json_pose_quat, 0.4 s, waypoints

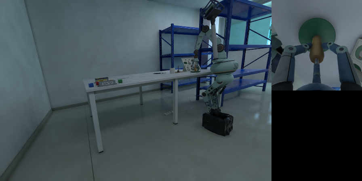R 256 147 840, -1 0 -100, 84 -55 -1, 29, tips 0 -23 145, 19 12 145, -19 11 146. Base. Camera -1103 1966 947, 88 -41 -22, -44 -90 -7
{"arm": {"position": [0.256, 0.147, 0.840], "rotation": [0.000, -0.880, -0.474, 0.005], "gripper": 0.029, "thumb": [0.000, -0.023, 0.145], "index": [0.019, 0.012, 0.145], "middle": [-0.019, 0.011, 0.146]}, "base": [0.000, 0.000, 0.000]}

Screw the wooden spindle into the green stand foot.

{"arm": {"position": [0.257, 0.149, 0.841], "rotation": [0.000, -0.962, -0.275, 0.001], "gripper": 0.014, "thumb": [0.000, 0.001, 0.133], "index": [-0.008, -0.006, 0.126], "middle": [0.012, -0.007, 0.125]}}
